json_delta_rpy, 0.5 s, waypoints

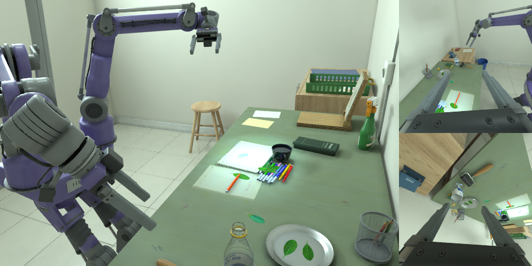R 592 -394 268, 45 37 -81, -64 76 -1, 80. L 443 253 457, 26 -90 -35, -96 -28 0, 80. Camera 896 -767 617, -40 83 -40, 91 41 -6

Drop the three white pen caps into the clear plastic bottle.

{"right": {"position": {"x": -4.7, "y": -2.4, "z": 0.0}, "rotation": {"roll": -0.3, "pitch": 0.6, "yaw": 0.0}}, "left": {"position": {"x": 0.4, "y": 0.0, "z": -0.1}}}
